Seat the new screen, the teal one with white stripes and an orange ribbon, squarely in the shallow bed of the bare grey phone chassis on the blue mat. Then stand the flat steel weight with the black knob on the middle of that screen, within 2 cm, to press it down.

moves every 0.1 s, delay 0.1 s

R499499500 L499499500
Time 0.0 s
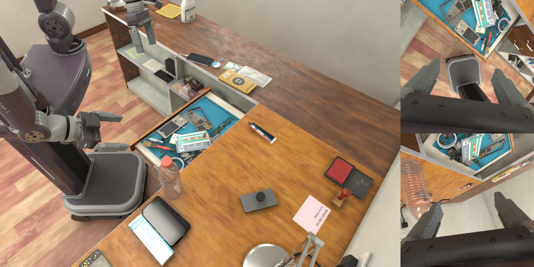C552 R441647364573558537469480593094e393545348 L449634459517594472473477407094e388533468

R501500502501502500500
R503501503504504501500
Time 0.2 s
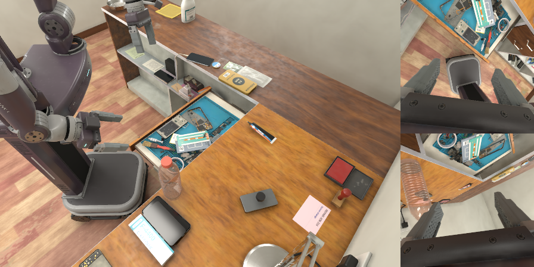C552 R441647364573558537469480593094e393545348 L449633459517594472473477407094e388533468

R506502506506507503500
R509503507508510504500
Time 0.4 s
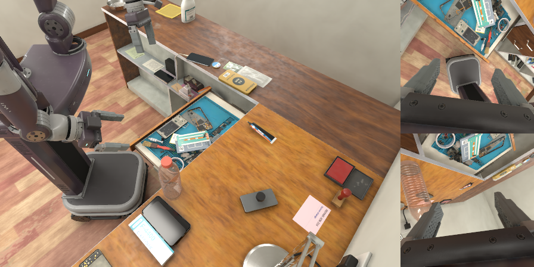C552 R441647365573558536471478593094e394546348 L449633459517594472473477407094e388533468

R510504509510512504500e510505509 L500500501
R511504509511514504500e511505510
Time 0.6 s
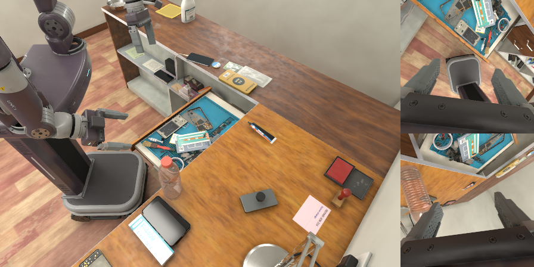C552 R444648367574558534481470593094e396546350 L449633459517594472473477407094e388533468

R511504510512514504500e513505512
R511504510512514504500e513504513 Le500499500
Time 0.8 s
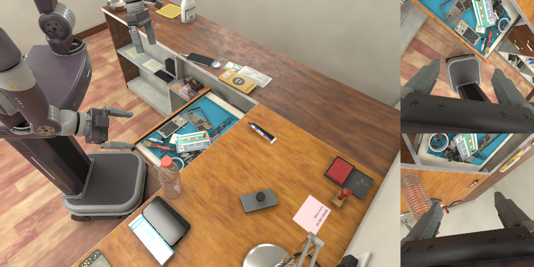C552 R446650368576558531492462592094e398547352 L449634459517594472473477407094e388533468

R512504510512514504500
R512504510511514504497
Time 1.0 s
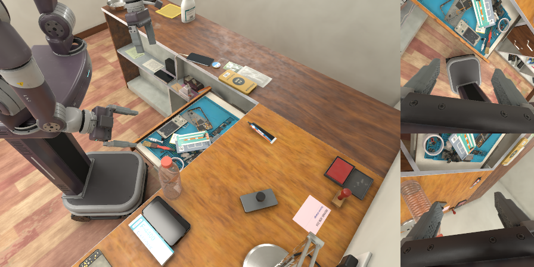C552 R448650370576558529500455590094e401548355 L449634459517594472473477407094e388533468

R511504510511514504500
R511504509512514504500
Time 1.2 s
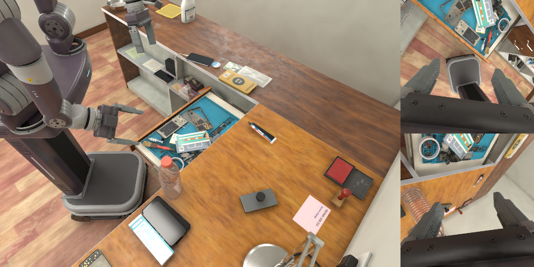C552 R451652372577558526510448585091e404549358 L449634459517594472473477407094e388533468

R511504509512514504500
R511505510511514505500
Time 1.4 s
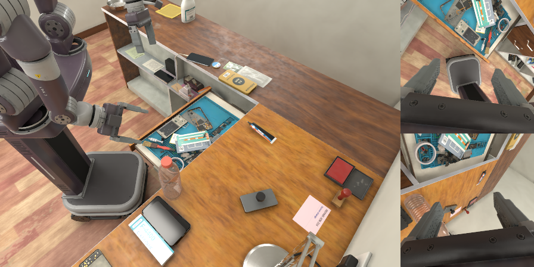C552 R454653375578559522523440577091e406550361 L449634459517594472473477407094e388533468

R511505510511514505500
R511504510512514504500
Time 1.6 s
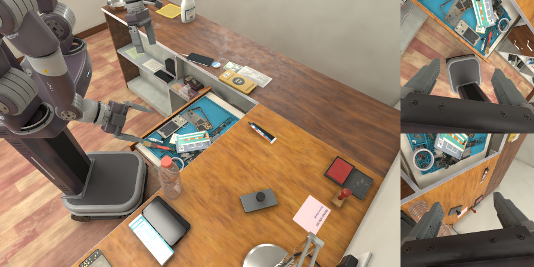C552 R457654377578560518534436569091e408550365 L449634459517594472473477407094e388533468

R511504510512514504500
R511504510512514504500
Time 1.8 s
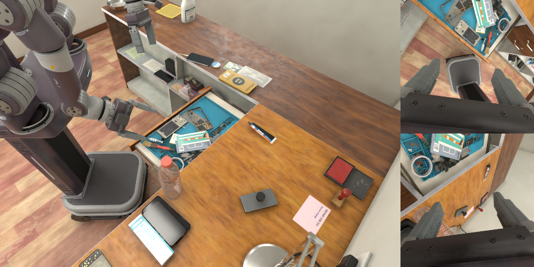C552 R458655378578561516540432562091e410551369 L449634459517594472473477407094e388533468

R510505510511514504500
R511505510512514504500
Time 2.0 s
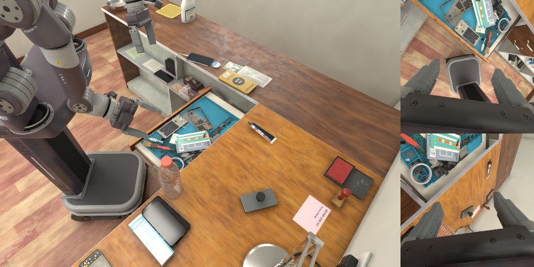C552 R462656381577563513550428548091e411551372 L449634459517594472473477407094e388533468

R511505510512513505500
R510504510512513505497
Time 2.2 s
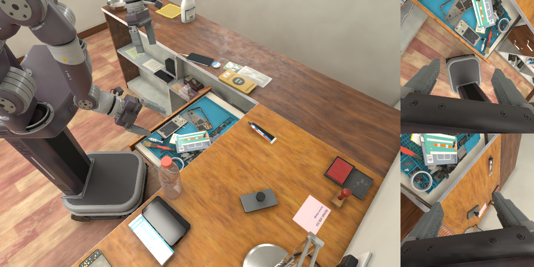C552 R464658383576564510557426536091e412552376 L449634459517594472473477407094e388533468

R510504510511514504500
R510505510511514504500
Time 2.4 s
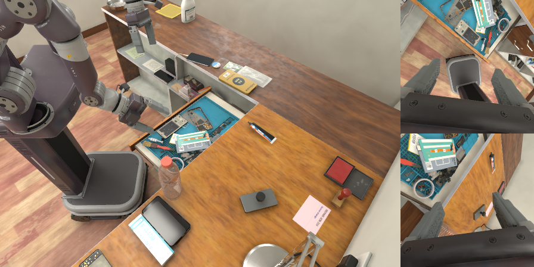C552 R466658385575566509562426527088e413552378 L449634459517594472473477407094e388533468

R510505510512514505500
R511504510512514505500
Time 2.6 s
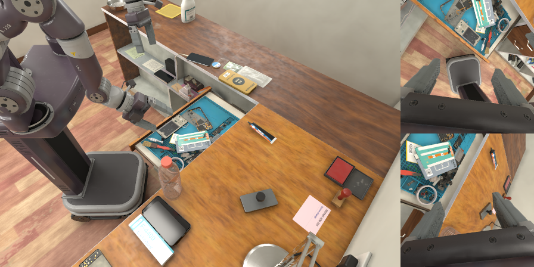C552 R469660387573568506567427511088e414553381 L449634459517594472473477407094e388533468

R510505510512513505500
R510505510511513504500
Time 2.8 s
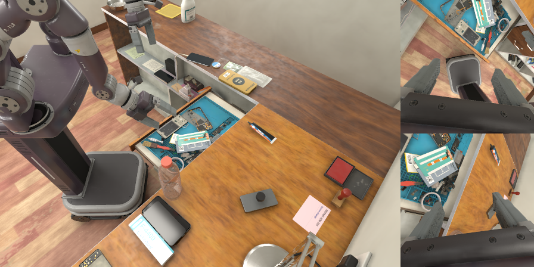C552 R471661389571571504571429498088e415553382 L449634459517594472473477407094e388533468

R510505510511514504500
R510504510512514504500
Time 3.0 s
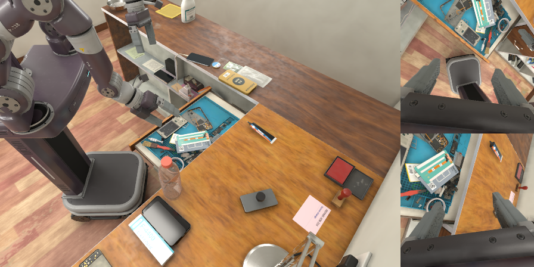C552 R474662392569573503572432485088e416554384 L449634459517594472473477407094e388533468

R510504510512514504500
R510504510512514504497
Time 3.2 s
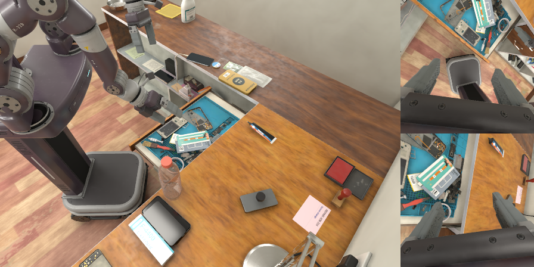C552 R476664394567575503572437472088e417554386 L449634459517594472473477407094e388533468

R510505510512514505497
R510505510512514505500
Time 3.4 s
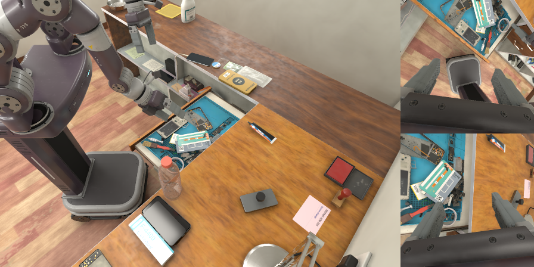C552 R478665396564577502570442459085e418555387 L449634459517594472473477407094e388533468

R510505511511514504500
R509505511511513504500
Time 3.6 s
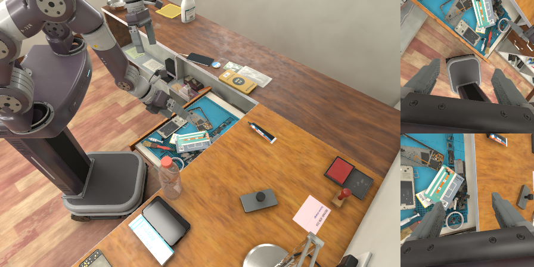C552 R481666398561579502568449447085e419556388 L449634459517594472473477407094e388533468

R510504511512513504500
R510504510512514505500
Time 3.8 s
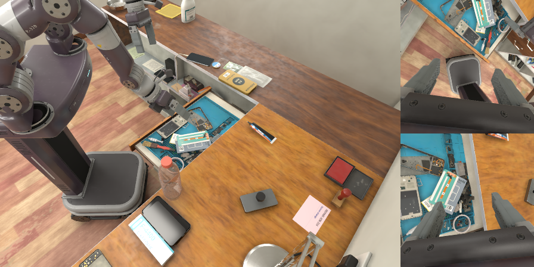C552 R483667401559581503563456437085e421558389 L449634459517594472473477407094e388533468

R510504510512514505500
R511504511512514504500
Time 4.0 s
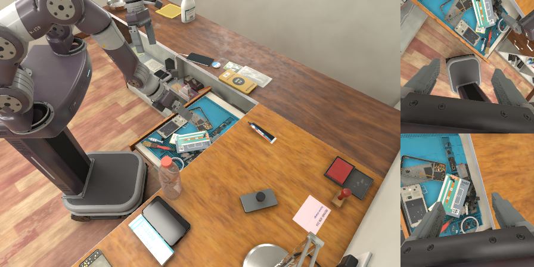C552 R485669403556583503558464427085e422559390 L449634459517594472473477407094e388533468

R510505511512514504500
R510504511512513504500
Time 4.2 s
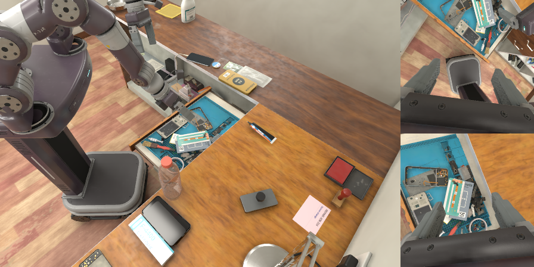C552 R487670405554584505550472418085e424560391 L449634459517594472473477407094e388533468

R510504511511513504500
R509504510511513504500
